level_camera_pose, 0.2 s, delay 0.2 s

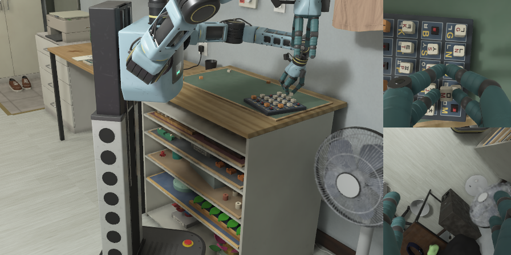R 292 239 1115, 0 100 0, 15 0 99, 112, tips 19 -66 131, 19 66 131, -19 66 131, -19 -66 131. L 417 555 1749, -16 94 30, 89 1 45, 0, tips 19 5 130, 19 -8 131, -19 -16 131, -19 14 131. Base. Camera 636, 0 39 92, 100 -1 0
R573560529500600500515500599112t500500500i500500500m500500500r500500500 L604639687484594530589501545000t500500500i500500500m500500500r500500500 B500500500

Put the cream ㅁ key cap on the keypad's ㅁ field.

L612643680486594531591500541000t500497499i500504499m500505498r500495498
